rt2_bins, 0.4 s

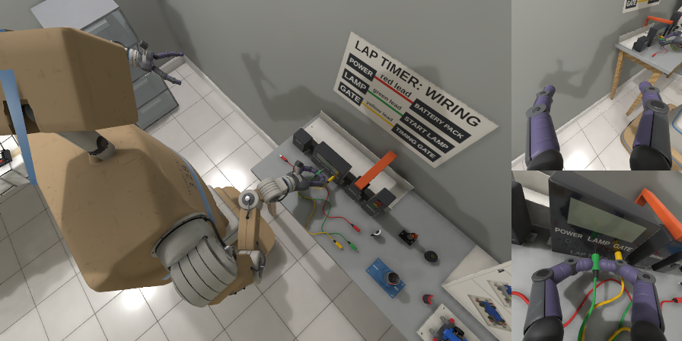R 470 -214 43, 88 -20 -44, -4 -94 34, 6, tips 0 -13 130, 0 10 130. L 326 444 197, 72 -56 -41, -60 -80 2, 126, tips 0 75 146, 0 -74 147. Base. Camera 126 -363 917, 18 34 -92, 76 -64 -9

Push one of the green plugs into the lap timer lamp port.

0 134 128 128 128 128 128 255 128 128 128 128 128 128 128 128 128 128 128 128 0 128 128 128 128 128 128 128 128 128
